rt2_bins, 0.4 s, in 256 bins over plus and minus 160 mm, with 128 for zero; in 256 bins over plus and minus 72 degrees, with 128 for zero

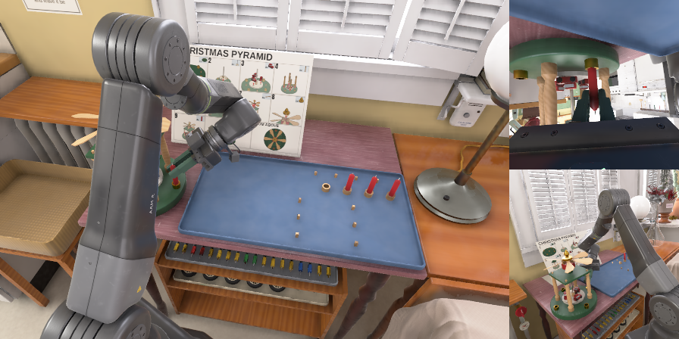R 418 191 84, -76 46 -46, -52 -85 0, 13. Base. Camera 61 -282 643, 60 38 -70, 54 -84 1

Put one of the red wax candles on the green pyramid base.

0 128 128 123 128 128 128 232 128 128 128
